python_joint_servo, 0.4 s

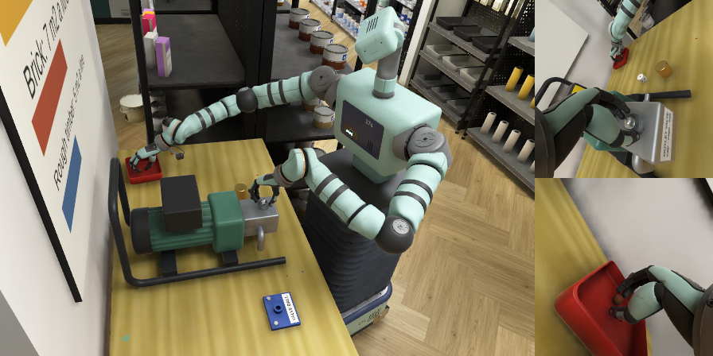R joints 55 52 -45 52 46 -34 37, 706 -457 23, 27 -20 -94, 95 -6 29, 25, tips 13 22 104, 20 59 106, 5 60 105. L joints 72 46 -52 113 88 -83 44, 481 28 165, 7 5 -100, -54 84 0, 31, tips 12 -18 104, 20 -62 105, 5 -61 105. Torso joints 223. Base. Camera 982 738 963, -45 -63 -63, -85 53 7
right.servo_j([0.958, 0.910, -0.781, 0.904, 0.803, -0.599, 0.654])
right.gripper.move(0.025)
right.move_thumb(0.013, 0.022, 0.104)
right.move_index(0.020, 0.059, 0.106)
right.move_middle(0.005, 0.060, 0.105)
left.servo_j([1.260, 0.800, -0.911, 1.981, 1.533, -1.457, 0.767])
left.gripper.move(0.031)
left.move_thumb(0.012, -0.018, 0.104)
left.move_index(0.020, -0.062, 0.105)
left.move_middle(0.005, -0.061, 0.105)
torso.move(0.223)
base.move(0.000, 0.000, 0.000)

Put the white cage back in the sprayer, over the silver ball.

right.servo_j([0.963, 0.929, -0.774, 0.935, 0.821, -0.630, 0.660])
right.gripper.move(0.027)
right.move_thumb(0.013, 0.020, 0.105)
right.move_middle(0.005, 0.060, 0.106)
left.servo_j([1.287, 0.808, -0.905, 1.982, 1.565, -1.471, 0.778])
left.move_thumb(0.012, -0.017, 0.104)
